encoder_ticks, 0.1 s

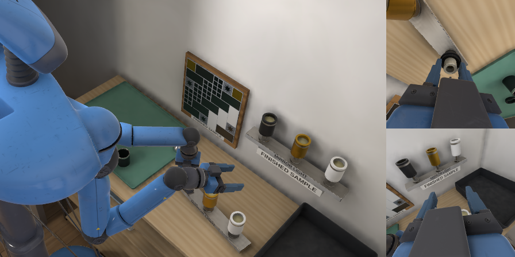R joints 29 -11 142 0 -60 0, 468 -427 359, 83 -45 -32, -48 -88 0, 72. L joints -42 43 44 0 -87 -103, 522 -176 95, 0 0 -100, -58 81 0, 43. Torso joints 807. Base. Camera -364 -881 1573, 54 42 -73, 68 -73 8
2374,1922,3667,2049,1369,2049,72,1575,2539,2549,2048,1056,877,43,807,0,0,2048

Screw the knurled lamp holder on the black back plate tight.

2374,1922,3667,2049,1369,2049,72,1575,2540,2545,2048,1058,1172,43,807,0,0,2048
